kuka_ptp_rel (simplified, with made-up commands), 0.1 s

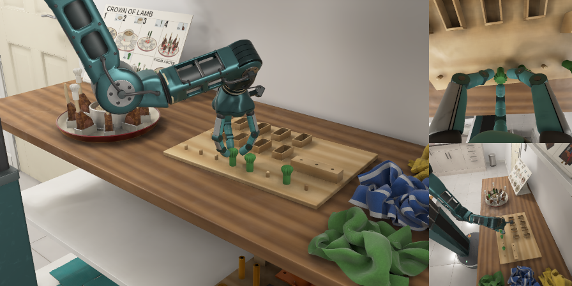R joints 29 14 90 40 -97 103, 455 -125 917, 1 0 -100, -56 -83 0, 28, tips 0 -22 152, 19 11 153, -19 11 153. Torso joints 806. Base. Camera -402 -833 1415, 68 61 -40, 66 -75 -1

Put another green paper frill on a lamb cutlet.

PTP_REL {A1 -0.03, A2 0.05, A3 -0.41, A4 -0.04, A5 0.28, A6 -0.20}
GRIP(7.3)
SET_thumb({thumb_x 0.0, thumb_y 1.2, thumb_z 0.0})
SET_middle({middle_x 1.1, middle_y -0.6, middle_z 0.0})
